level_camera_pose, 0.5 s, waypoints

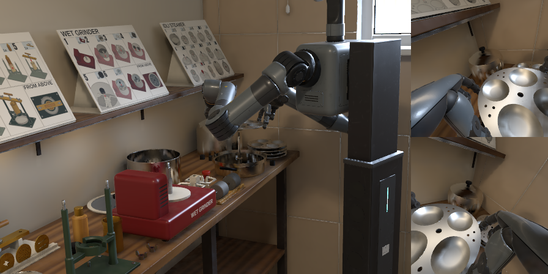R 227 479 2312, -33 94 -5, -5 4 100, 43, tips 14 3 123, 27 90 125, 6 35 77, -13 40 67. L 50 477 2275, 32 94 10, 37 -3 -93, 43, tips 13 -3 123, 27 -89 125, 6 -35 77, -13 -40 67. Base. Camera 1473, -1 22 97, 100 4 0
R557620828467594495495504600043t500500500i500500500m500500500r500500500 L512619819532594510537497407043t500500500i500500500m500500500r500500500 B500500500

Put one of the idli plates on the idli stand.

R552624820466594494494505600042t502500501i500499500 L508624811532594510537496407042t504499501i500501500
